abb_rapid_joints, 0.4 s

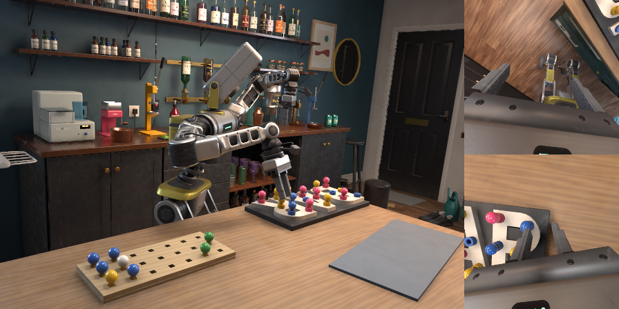R joints 77 74 -67 123 -107 90 59, 427 -319 110, 37 -8 -93, -20 -98 0, 37. L joints -16 126 48 114 -46 98 -132, 314 254 284, 0 0 -100, 0 -100 0, 110. Torso joints 370. Base. Camera 619 -1512 473, -30 93 -20, 95 31 6
T_ROB_R: MoveAbsJ [76.6,73.7,-66.6,123.4,-106.8,89.8,59.0], vmax, fine, tool0;
T_ROB_R: g_MoveTo 36.8;
T_ROB_L: MoveAbsJ [-15.5,126.0,48.3,114.5,-46.5,97.6,-132.2], vmax, fine, tool0;
T_ROB_L: g_MoveTo 110.0;
Set_torso [370.2];
Set_base [0.0,0.0,0.0];

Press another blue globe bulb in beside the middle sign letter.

T_ROB_R: MoveAbsJ [74.1,91.1,-64.9,128.4,-104.0,87.2,63.2], vmax, fine, tool0;
